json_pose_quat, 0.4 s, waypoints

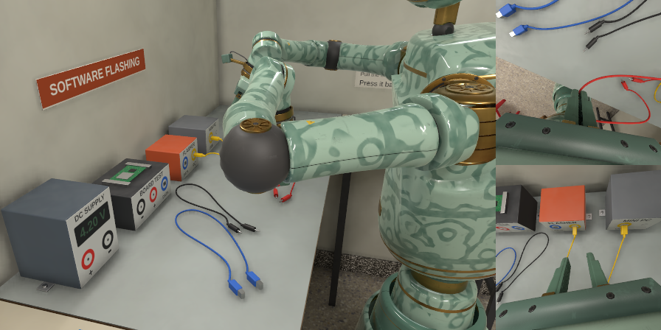R 578 -189 169, 47 11 -88, 22 -98 -1, 30. L 366 110 138, -15 -4 -99, 24 -97 0, 3. Base. Camera 244 851 511, 24 -88 -42, -97 -26 0
{"right": {"position": [0.578, -0.189, 0.169], "rotation": [0.032, -0.963, -0.104, -0.246], "gripper": 0.030}, "left": {"position": [0.366, 0.110, 0.138], "rotation": [0.010, 0.990, 0.121, -0.075], "gripper": 0.003}, "base": [0.000, 0.000, 0.000]}

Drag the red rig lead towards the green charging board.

{"right": {"rotation": [0.031, -0.963, -0.104, -0.246]}, "left": {"position": [0.342, 0.243, 0.042], "rotation": [0.000, 0.992, 0.124, -0.033], "gripper": 0.000}}
